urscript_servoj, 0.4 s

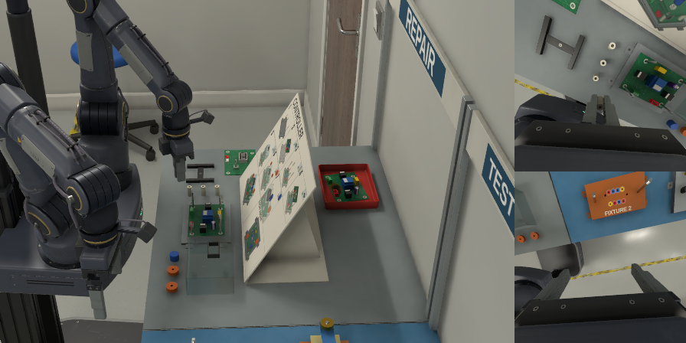R joints 30 -8 -13 96 -17 78 -41, 251 -497 1066, 0 0 -100, 0 -100 0, 110. L joints -84 24 -57 130 3 46 54, 282 83 931, 1 0 -100, 48 -88 0, 10. Torso joints 481. Base. Camera 596 -1493 2002, -6 83 -55, 100 7 0
servoj([0.5219, -0.1359, -0.2239, 1.6783, -0.2907, 1.3591, -0.7199]) # right
rq_move(0) # right
servoj([-1.4584, 0.4107, -0.9943, 2.2631, 0.0442, 0.8058, 0.9437]) # left
rq_move(231) # left
set_torso([0.481])
set_base([0.000, 0.000, 0.0000])

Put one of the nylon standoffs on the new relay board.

servoj([0.5218, -0.1367, -0.2237, 1.6788, -0.2907, 1.3591, -0.7197]) # right
servoj([-1.4676, 0.5923, -1.0258, 2.0738, 0.2387, 0.9212, 1.3379]) # left
rq_move(255) # left
set_base([0.000, 0.000, -0.0003])
